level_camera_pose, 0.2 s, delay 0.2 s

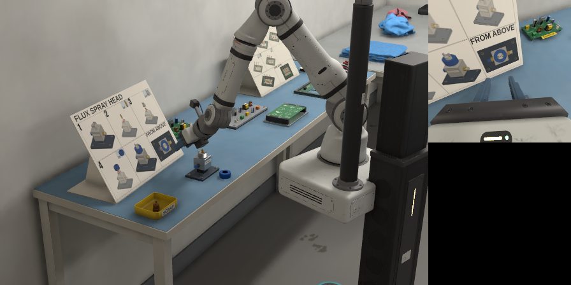R -108 825 1958, -53 66 53, 72 2 69, 40. Camera 918, 0 38 92, 100 0 0
R473706739447566553572502569040

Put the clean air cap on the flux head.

R480707766466567566590502544040
